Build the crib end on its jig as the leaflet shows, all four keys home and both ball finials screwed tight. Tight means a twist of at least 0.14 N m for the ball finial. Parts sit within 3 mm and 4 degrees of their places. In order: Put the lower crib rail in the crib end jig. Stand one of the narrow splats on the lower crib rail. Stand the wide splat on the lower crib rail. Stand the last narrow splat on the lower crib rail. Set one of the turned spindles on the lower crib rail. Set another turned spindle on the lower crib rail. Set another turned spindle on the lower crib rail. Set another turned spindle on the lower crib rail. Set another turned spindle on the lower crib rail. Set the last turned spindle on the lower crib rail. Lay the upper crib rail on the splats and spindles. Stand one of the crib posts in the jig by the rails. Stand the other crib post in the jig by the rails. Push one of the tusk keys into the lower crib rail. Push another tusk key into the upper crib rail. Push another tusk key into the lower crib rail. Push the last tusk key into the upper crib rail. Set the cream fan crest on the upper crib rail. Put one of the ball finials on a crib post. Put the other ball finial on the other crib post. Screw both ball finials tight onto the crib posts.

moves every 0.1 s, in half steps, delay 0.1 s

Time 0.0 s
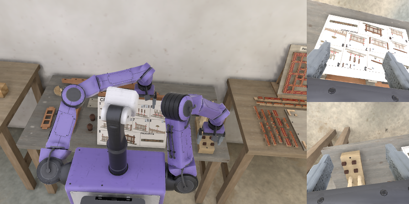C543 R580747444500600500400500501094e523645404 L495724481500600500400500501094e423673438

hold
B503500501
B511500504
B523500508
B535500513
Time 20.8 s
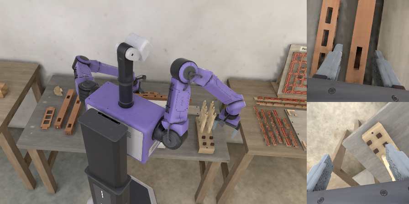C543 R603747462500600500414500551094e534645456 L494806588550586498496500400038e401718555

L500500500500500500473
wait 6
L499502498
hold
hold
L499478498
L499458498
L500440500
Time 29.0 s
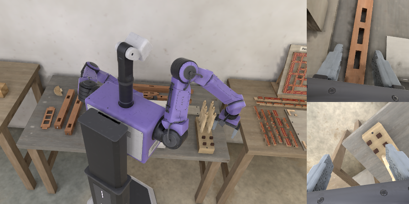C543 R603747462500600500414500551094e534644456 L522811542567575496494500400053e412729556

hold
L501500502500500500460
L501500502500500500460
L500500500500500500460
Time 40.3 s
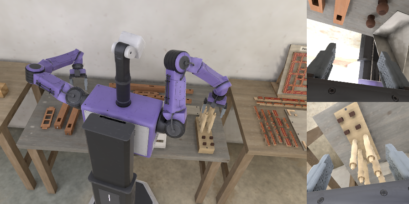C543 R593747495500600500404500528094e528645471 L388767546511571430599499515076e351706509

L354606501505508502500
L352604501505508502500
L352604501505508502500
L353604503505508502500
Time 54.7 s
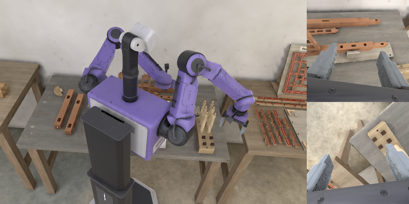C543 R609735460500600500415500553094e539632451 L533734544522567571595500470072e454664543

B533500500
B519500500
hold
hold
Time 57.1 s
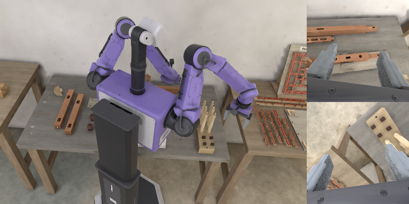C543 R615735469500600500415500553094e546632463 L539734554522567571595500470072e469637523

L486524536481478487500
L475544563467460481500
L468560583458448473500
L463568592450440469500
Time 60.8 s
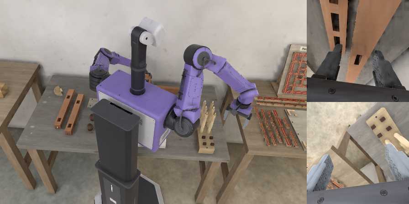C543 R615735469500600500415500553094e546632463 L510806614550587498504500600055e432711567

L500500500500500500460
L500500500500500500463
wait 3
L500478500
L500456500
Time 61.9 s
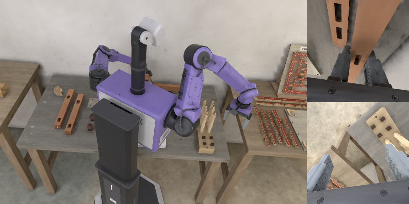C543 R615735469500600500415500553094e546632463 L510798614550587498504500600028e429705568

hold
hold
L500496500
hold
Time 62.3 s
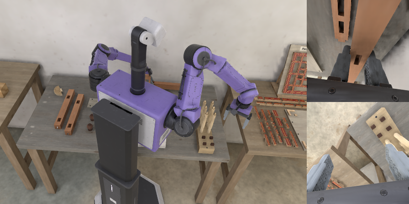C543 R615735469500600500415500553094e546632463 L510796614550587498504500600028e429704568

L499492498
L499474493
L497448487
L496410480
L492380472
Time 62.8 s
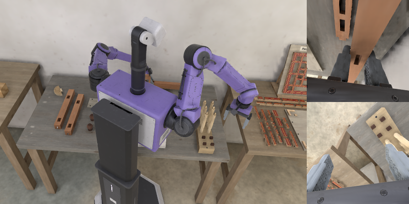C543 R615735469500600500415500553094e546632463 L510793613550587498504500600028e428702568

L493360467
L493354464
L493352464
L493350464
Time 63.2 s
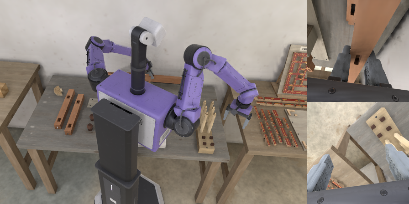C543 R615735469500600500415500553094e546632463 L509772608549587499504500600028e418688565

L493350464
L493350464
L493352464
L493358467
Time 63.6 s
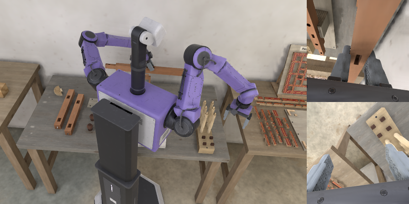C543 R615735469500600500415500553094e546632463 L508749603549587498504500600028e410679561

L494382471
L496412477
L498446486
hold
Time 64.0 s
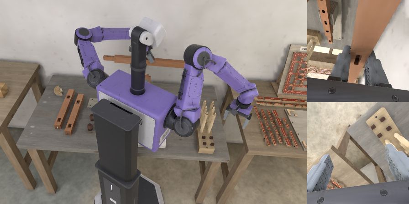C543 R615735469500600500415500553094e546632463 L507733599550587498504500600028e407675558

hold
hold
hold
hold
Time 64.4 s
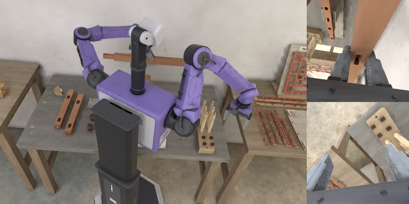C543 R615735469500600500415500553094e546632463 L507730599550587498504500600028e407674558

hold
hold
L499494498
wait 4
R499496498 L502492499e502490499
R499482498e500482500 L502480499e502476499
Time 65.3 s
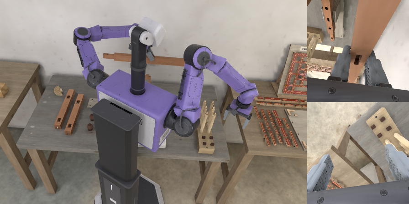C543 R615734469500600500415500553094e546632463 L507729598550587498504500600028e407674558

R500464497e500464500 L500460497e502458499
R500444497e499450498 L499442498e499446498
R500434497e496442498 L497432497e499440498
R499432498e496440498 L499430498e499438498
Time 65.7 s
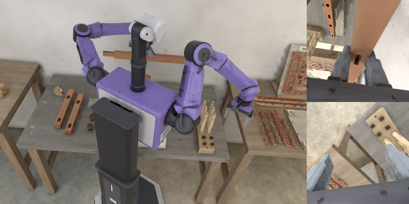C543 R615729469500600500415500553094e546628463 L507724598550587498504500600028e407669557

R500440500e500440500 L499438498e500440500
R500456500e507448502 L500454500e500450500
hold
hold
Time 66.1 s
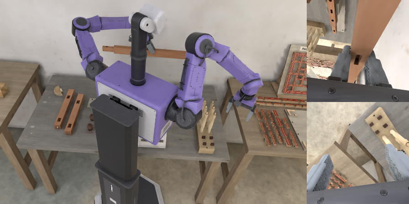C543 R615720469500600500415500553094e546619463 L507715598550587498504500600028e407660557

hold
L499494498
hold
hold
hold
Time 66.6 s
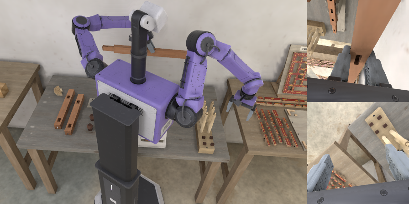C543 R615719469500600500415500553094e546617463 L507714599550587498504500600028e407658558

B497500500
B487500500
B473500499
B458500499
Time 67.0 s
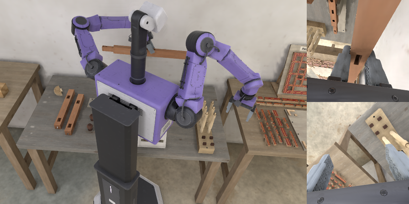C543 R614720468500600499415500553094e545617461 L506715597550587498504501600028e406658556

B447500499
B441500499
B440500499
B443500499
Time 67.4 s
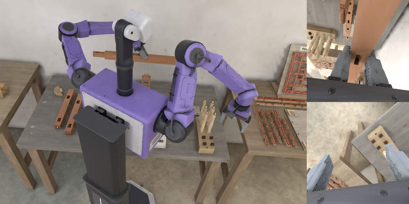C543 R600719444500600500415500553094e531617438 L492714573550587498504500600028e392658533

B451500499
B463500499
B478500499
B494500497
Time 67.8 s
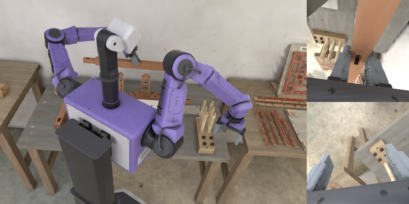C543 R591719430500600500415500553094e523617426 L483714560550587498504500600028e385658521

B511500489
B528499475
R508504506 L509502508 B543499460
L513502505 B553498451
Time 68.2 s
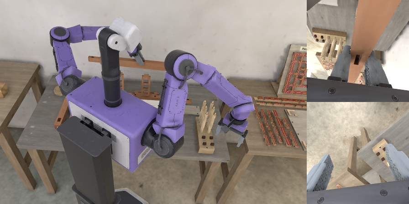C543 R597719429500600500419500559094e529617428 L498714566550586495511500599028e397658533

R508506500 B557497446
B556497446
B549498454
B538499466
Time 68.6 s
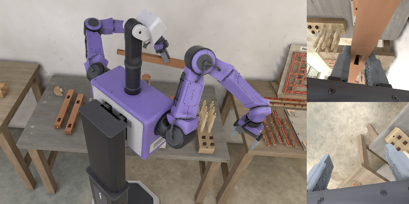C543 R612720427500600500428500569094e541617434 L533715576548587487525500597028e423658554

B522500479
R489494495 L487490494
R489494495 L485490494
hold
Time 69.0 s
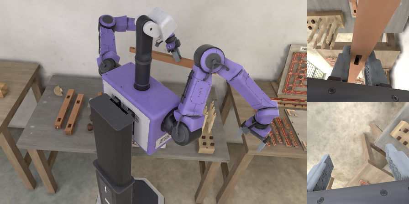C543 R617720425500600500432500573094e548617437 L546715578547587485530500596028e438658564

R498498499
hold
hold
hold
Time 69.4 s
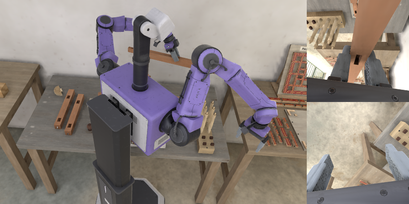C543 R617720425500600500431500573094e548617437 L545715578548587485530500596028e438658564

hold
hold
hold
hold
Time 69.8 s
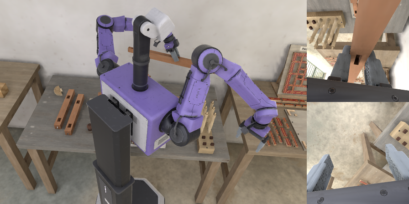C543 R616719425500600500431500573094e548617437 L545714578548587485530500596028e438658564

hold
hold
L490516510500498500500
L481540524500496500500
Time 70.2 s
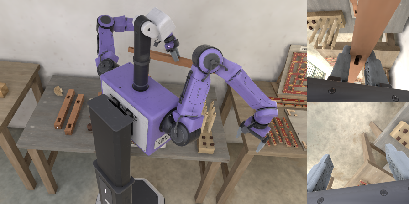C543 R617719425500600500431500573094e548617437 L545714578548587485530500596028e438658564

L470574545500492500500
L463600562500490500500
L457616570500488500500
L452622574500488500500
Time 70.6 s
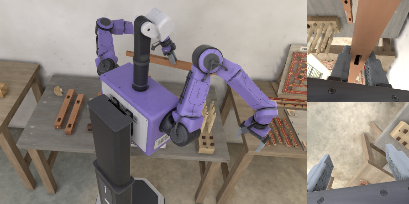C543 R616719425500600500431500573094e548617437 L541726585548587487526500597028e436662565

L450624573502488501500
L450624573502486501500
L452626574502486501500
L452626574502486501500
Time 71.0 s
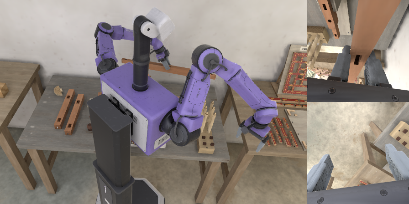C543 R616719425500600500431500573094e548617437 L534746596549586490520500598028e435670567

L452628574502488501500
L453628572502488501500
L454628571502488501500
L457630567502486501500
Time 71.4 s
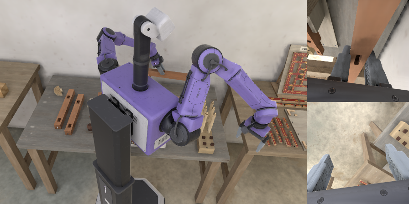C543 R616719425500600500431500573094e548617437 L526769609550586493513500599028e439681568

L462634563502486501500
L466636554502486501500
L475628541502488501500
L483616525
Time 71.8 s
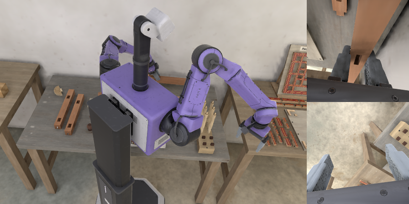C543 R616719425500600500431500573094e548617437 L521787617551586496506500600028e445690569

L490594510502494501500
L496572502
L498550499
L501532498
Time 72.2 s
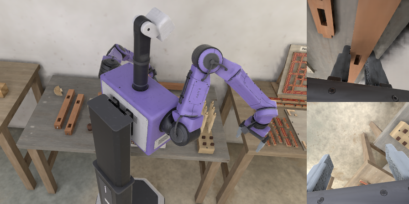C543 R616719425500600500431500573094e548617437 L519803620550586499503500600028e452703567

L501518498
hold
hold
hold
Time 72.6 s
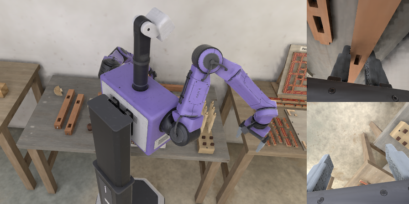C543 R616719425500600500431500573094e548617437 L519806620550587499503500600028e455706565

hold
hold
L500502500500500500522
hold
hold
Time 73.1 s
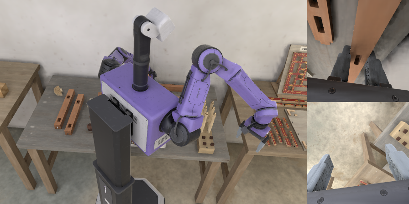C543 R616719425500600500431500573094e548617437 L519806620550586499503500600030e455707565

hold
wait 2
L498496499
L490482500
L477462501
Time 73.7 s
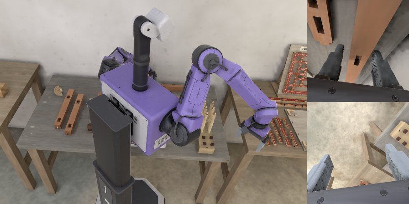C543 R616719425500600500431500573094e548617437 L519806620550586499503500600050e455707565

L461440500
L443428495
L414438478
L387460460
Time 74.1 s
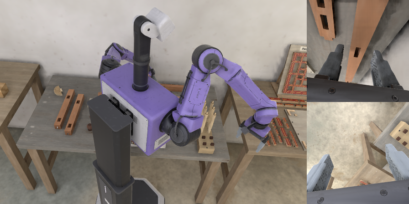C543 R616719425500600500431500573094e548617437 L513797620550587499503499600050e443697568

L367486446
L362506440
L366524440
L379538444497500501503
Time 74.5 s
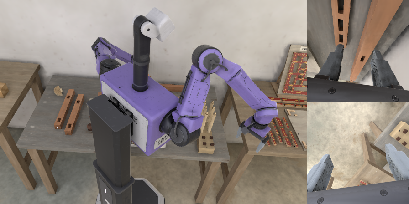C543 R616719425500600500431500573094e548617437 L496795613550587499503499600050e428692565

L404540456
L432534468
L462520481
L481510492
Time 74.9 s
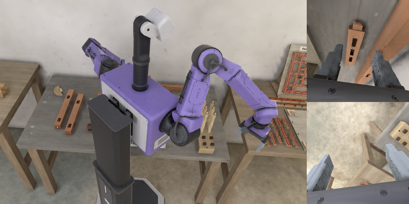C543 R616719425500600500431500573094e548617437 L480800606550587499503500600053e418692560

hold
hold
hold
hold
hold
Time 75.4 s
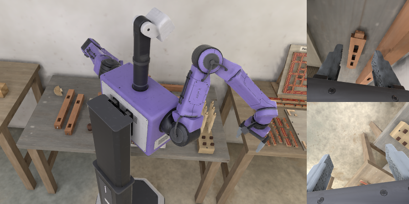C543 R616719425500600500431500573094e548617437 L477801605550587498503500600053e417692560

hold
L500500500
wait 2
L506512499
L514524497
L522540496
L527548496
L526546498
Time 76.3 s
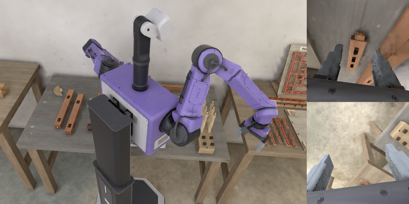C543 R616719425500600500431500573094e548617437 L479804604550587498503500600053e419693561

L522536500
L514524500
L508514498
L506508499
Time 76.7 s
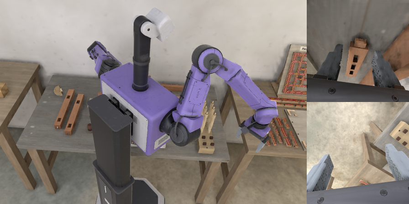C543 R616719425500600500431500573094e548617437 L483811604550587498503501600053e425698563

Le496506495
hold
hold
hold
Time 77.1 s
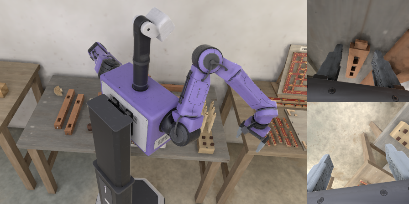C543 R616719425500600500431500573094e548617437 L483812604550587498503500600053e425699562

L498500499500500500460
L500500500500500500460
L500500500500500500465
hold
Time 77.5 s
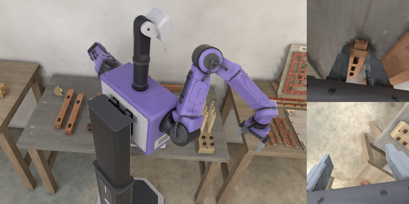C543 R616719425500600500431500573094e548617437 L483812604550587498503500600031e425699562

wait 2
L500478500
L500454500502502501500
L503428499507508507500
L508410496513516513500
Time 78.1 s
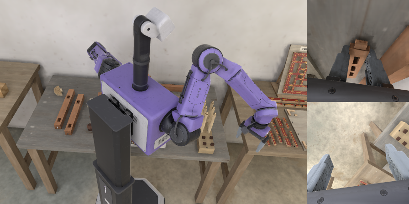C543 R616719425500600500431500573094e548617437 L483808604549587499503500600031e422695562

L514400493516522518500
L522394493521526522500
L530390491524530526500
L537384491527532528500
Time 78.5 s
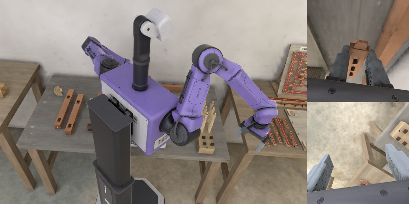C543 R616719425500600500431500573094e548617437 L485793603541591501515492598031e415687559

L547374488531536533500
L556366485534538535500
L567362480537540538500
L574362473541542540500
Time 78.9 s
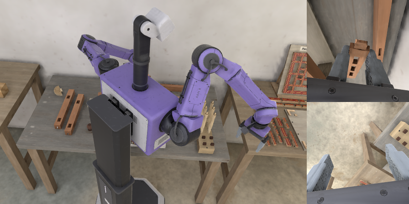C543 R616719425500600500431500573094e548617437 L493774601526596510536481591031e413683558

L584368463542544541500
L589374451546546543500
L592388439547548544500e601446540
L596400427551550547500
